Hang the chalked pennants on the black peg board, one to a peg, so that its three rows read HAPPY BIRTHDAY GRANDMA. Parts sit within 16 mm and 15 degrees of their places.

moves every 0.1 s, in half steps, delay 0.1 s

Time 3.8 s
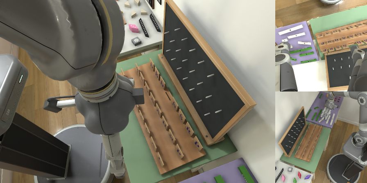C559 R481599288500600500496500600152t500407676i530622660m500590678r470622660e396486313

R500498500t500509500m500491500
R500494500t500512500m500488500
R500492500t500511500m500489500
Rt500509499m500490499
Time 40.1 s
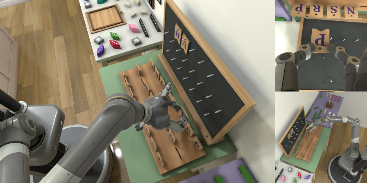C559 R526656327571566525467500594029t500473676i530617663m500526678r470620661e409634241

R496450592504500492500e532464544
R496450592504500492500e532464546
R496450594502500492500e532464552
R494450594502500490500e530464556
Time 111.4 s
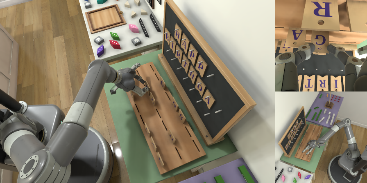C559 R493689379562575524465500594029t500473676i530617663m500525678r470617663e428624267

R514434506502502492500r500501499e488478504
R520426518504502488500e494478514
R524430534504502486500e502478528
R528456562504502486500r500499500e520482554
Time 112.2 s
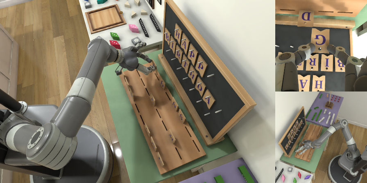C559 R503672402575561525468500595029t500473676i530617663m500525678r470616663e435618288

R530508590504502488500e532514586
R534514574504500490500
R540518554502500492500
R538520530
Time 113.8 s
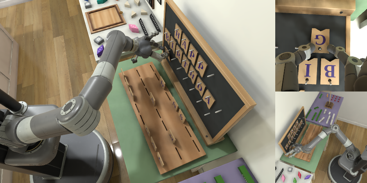C559 R521677423580555526469500595029t500473676i530617663m500525678r470617663e444626309

R504500500t500497499i500505496m500502500r500505496
Rt500496500i500507494m500504501r500507495
R500500500t500496500m500504500r500506495
hold
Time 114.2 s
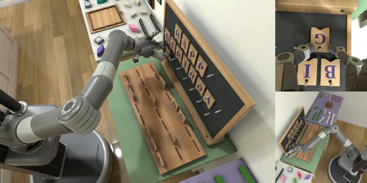C559 R522677423580554526469500595035t500470676i530623658m500528678r470624657e444627309

hold
R506500502r500503497
R510500504
R508500504
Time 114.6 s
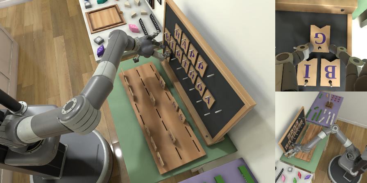C559 R523677423580554526469500595038t500468676i530624657m500529678r470622660e444627310

hold
R488498496
R468500488
R446500476e488482470
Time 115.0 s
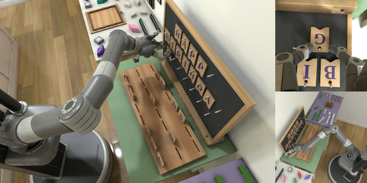C559 R520677423580554526469500595038t500468676i530624657m500529678r470622659e444626309

R432500464498500502500e484476458
R426500444496498508500e476472442
R426502428496498512500e468472428
R428504420496498512500e464474424
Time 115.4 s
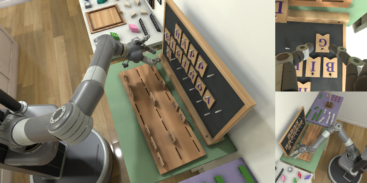C559 R505677411577558526467500595038t500468676i530625657m500529678r470622659e439620296

R428506420496498512500e462478424
R428504420496500514500e460484424
R428504420494500514500e458488424
R428504420494498514500e454492424
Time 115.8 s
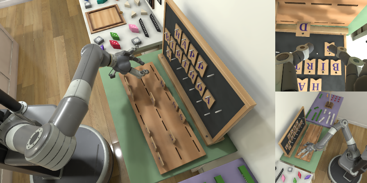C559 R489679393571565526466500594038t500468676i530625657m500529678r470622659e430617279

R428504420494498514500e452498424
R428506420496500514500e450502424
R430508422496500512500e448508426
R440516432496500512500e456514436
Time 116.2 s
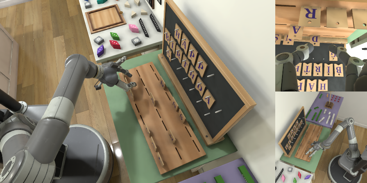C559 R475680378566571525465500594038t500468676i530625657m500529678r470622659e422617266

R454528446496500510500e468518452
R478536470496500506500
R496536492
R502522502
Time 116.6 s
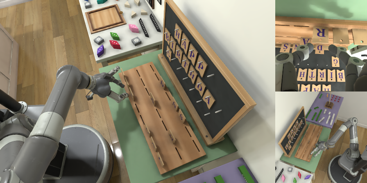C559 R467687369562575523465500593038t500468676i530625657m500529678r470622659e415620255

hold
hold
hold
R508512502
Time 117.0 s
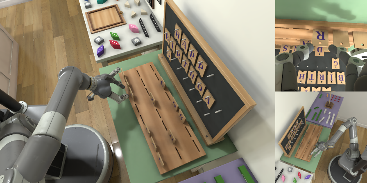C559 R467688369562575523465500594038t500468676i530625657m500529678r470622659e416620256

R514524506
R520528508
R520524508t500504500m500496500r500502498
R518516506t500505500
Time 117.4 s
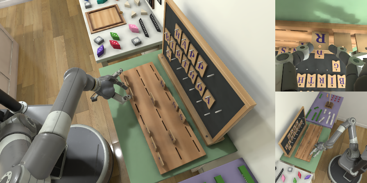C559 R470693370562575523465500594038t500468676i530625657m500529678r470622659e418621257

R514508506m500496500
R508502504t500501500i500499501
Rt500501500i500496503m500498500r500501499
Ri500500501r500503497
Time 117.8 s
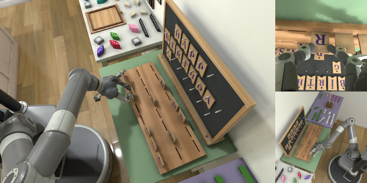C559 R473694371562575523465500594030t500472676i530624657m500526678r470621660e420622259

Rt500502500i500498502r500502498
Ri500497503r500501499
R498500498i500495504
Rr500501499
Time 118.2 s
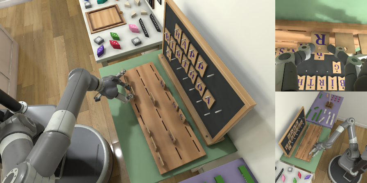C559 R473694371562575523465500594030t500473676i530620661m500526678r470619662e420622259

Ri500497502
R498500500m500498499
hold
R496494498
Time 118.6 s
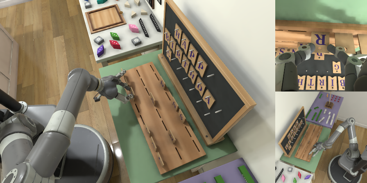C559 R472694371562575523465500594030t500473676i530617663m500526678r470617663e420622259

R494484498e496502492
R498472500
R506458502502500498500
R512436504502500494500
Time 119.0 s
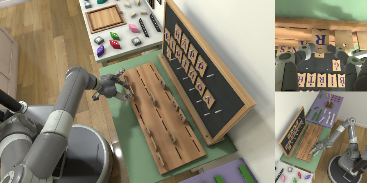C559 R472690371562575523465500594029t500473676i530617663m500525678r470617663e419622258

R520422508504502490500
R536430524504502488500e502480520
R556444542504502486500e522486538
R572472556504502486500e538490554
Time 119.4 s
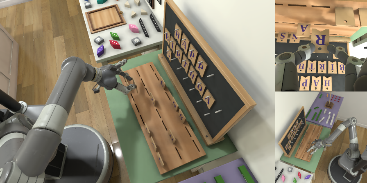C559 R480673376568569525466500594029t500473676i530617663m500525678r470617663e418617262

R580494562504502488500e548498562
R584504566506502488500e552506566
R584506566506502486500e552514568
R582506566504502486500e550518568
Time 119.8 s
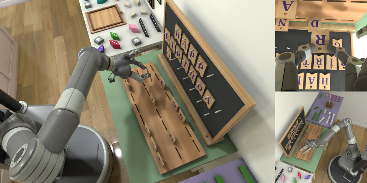C559 R499672390575562525468500595029t500473676i530617663m500525678r470617663e429617276

R582508566504500486500e546522566
R578512556504500488500e542528556
R570518544504500492500
R554520528
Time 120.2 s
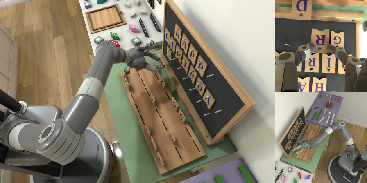C559 R516675403579556526469500595029t500473676i530617663m500525678r470617663e438623290

R536518514
R518512506
R504504502
hold
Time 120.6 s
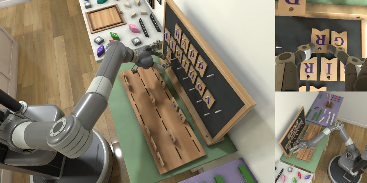C559 R521677405579555526468500595029t500473676i530617663m500525678r470617663e440625292

hold
R510500502
R518500506
R520500506
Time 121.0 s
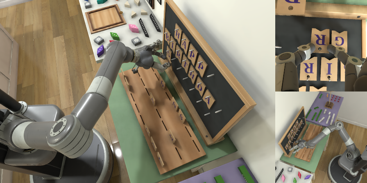C559 R523677405579555527468500595029t500473676i530617663m500525678r470617663e441626293

R518500506500500498500
R520500506e508512510
R518500506500500500500r500504496e510514508
R512500504t500500499i500502499m500499500r500505496
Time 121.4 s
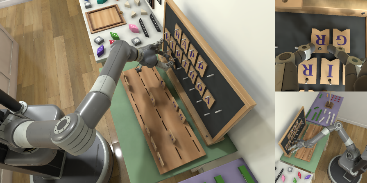C559 R526677407580554526468500595029t500473676i530617663m500525678r470617663e442627294

Rt500497500i500505496m500502500
Rt500496500i500507495m500504500r500509492
Rt500496500r500505495
hold
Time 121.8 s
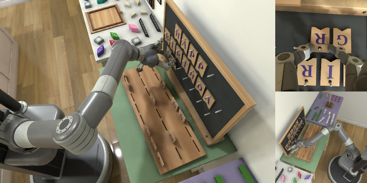C559 R527677407580554526468500595035t500470676i530623658m500528678r470623659e443628295

Rr500503497
R506500502
R510500504
R510500502
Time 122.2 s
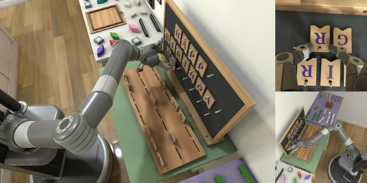C559 R528677407580554526468500595038t500468676i530624657m500529678r470622659e443628295

hold
R488500496
R472500492
R454498480
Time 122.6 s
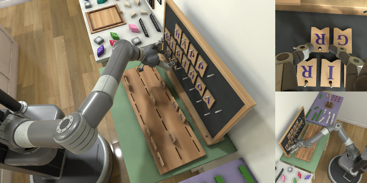C559 R526677407580554527468500595038t500468676i530624657m500529678r470622659e442627295

R440500468498500502500e478480462
R438502446498500508500e472482444
R446504426496498514500e464484428
R450504414494498516500e458486422
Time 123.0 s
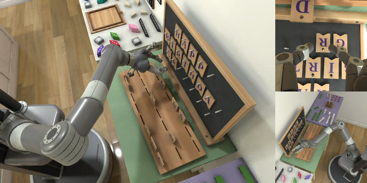C559 R513678395577558526468500595038t500468676i530624657m500529678r470622659e436623282

R450506414494498516500e454490422
R450506414494498516500e450494424
R452506412494498516500e446496424
R452506412494498516500e444500428
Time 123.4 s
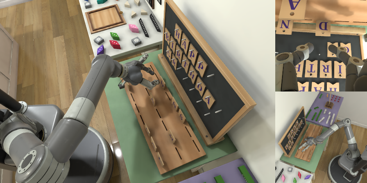C559 R502679376569567525466500594038t500468676i530624657m500529678r470622659e425622265

R454508416494498516500e446504432
R464520430496498514500
R476532448496500512500
R490536472
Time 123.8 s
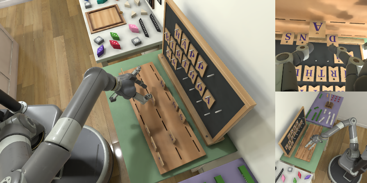C559 R494683361562575524465500593038t500468676i530624657m500529678r470622659e415623253

R500532494
R504518500
hold
hold
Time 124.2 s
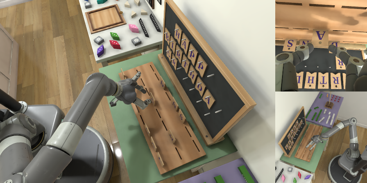C559 R494688360562575523465500594038t500468676i530624657m500529678r470622659e416625252

R500500500
R502502502
R506510504
R512520506
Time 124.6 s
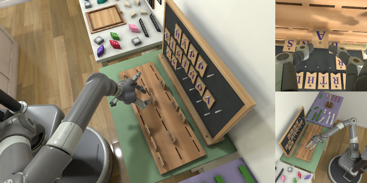C559 R495689360562575523465500594038t500468676i530624657m500529678r470622659e417625253

R518526508
R520526508t500504500m500496500r500502498e522520506
R518518508t500505500
R514510506m500495500
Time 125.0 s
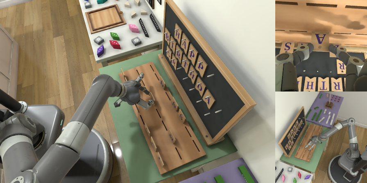C559 R499694362561576523465500594033t500471676i530624657m500527678r470622660e421628255

R508502504t500501500i500499501m500498500r500502498
Rt500501500i500496503m500498500r500501499
Rr500500499
Ri500496503m500498499r500500499
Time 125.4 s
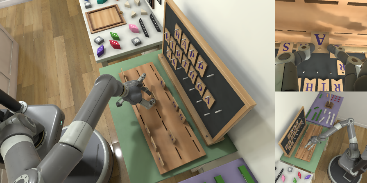C559 R500694363562575523465500594030t500472676i530621660m500525678r470620662e422628256

Ri500497503r500501499
hold
R498500498t500502500i500497502
Ri500501499
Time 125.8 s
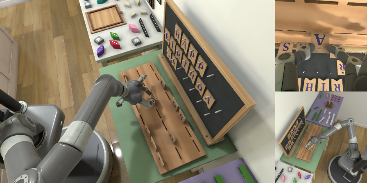C559 R500694362562575523465500594030t500472676i530618663m500525678r470617664e422628255

Ri500501499
R498498500i500499500
R496494498i500498501
R494486498
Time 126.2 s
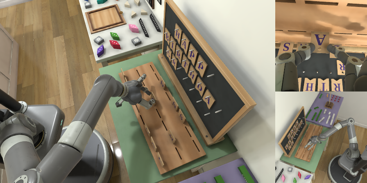C559 R499694362562575523465500594030t500472676i530617663m500525678r470617664e421628255

R498476500
R502466500502500498500
R508450502504500492500
R514436506504502490500e490486502
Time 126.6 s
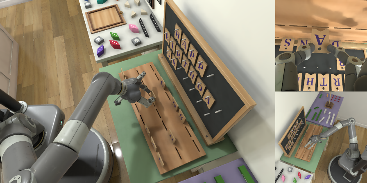C559 R500686362564573524465500594029t500472676i530617663m500525678r470617664e419625255

R522426518504502486500e498484512
R532430530506502484500e506482522
R542458550506504482500e528488540
R552488570506504482500e550500558
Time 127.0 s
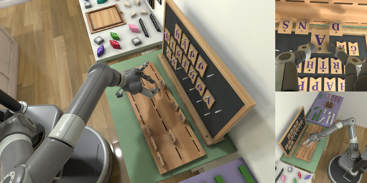C559 R506672369572565525467500594029t500472676i530617663m500525678r470617664e421622260

R556506580506502484500e558508566
R556510576504502484500e556514566
R554514562504502488500
R550520546504500492500
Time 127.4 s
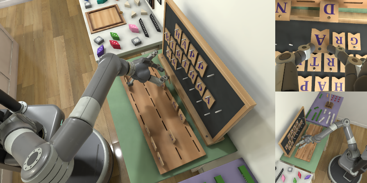C559 R519674385578556526469500595029t500472676i530617663m500525678r470617664e433624274

R540520526
R530518512
R516510504500500498500
hold
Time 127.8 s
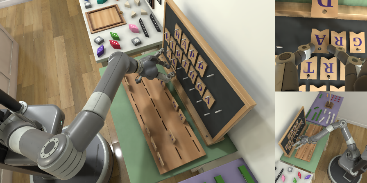C559 R526677389580555526469500595029t500472676i530617663m500525678r470617664e437627279

R498500500
hold
R502500500
R510500504
